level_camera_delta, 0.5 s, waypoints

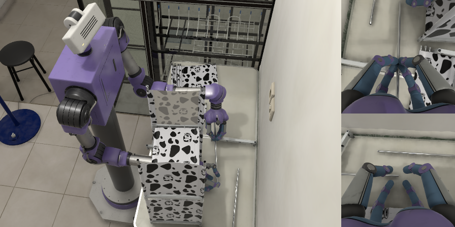R 155 1684 811, 75 66 2, -49 57 -66, 47, tips 0 -33 179, 33 0 179, 0 33 179, -33 0 179. L 182 1665 1064, 0 87 -48, -70 -34 -62, 7, tips 0 13 177, 13 0 177, 1 -14 178, -14 1 178. Camera 1743, -3 80 60, 100 4 0

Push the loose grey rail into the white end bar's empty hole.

R520504526518501508499t500500499i500500500m500500500r499500500 L516504430479505500497t500500499i499500499m499502499r502499499
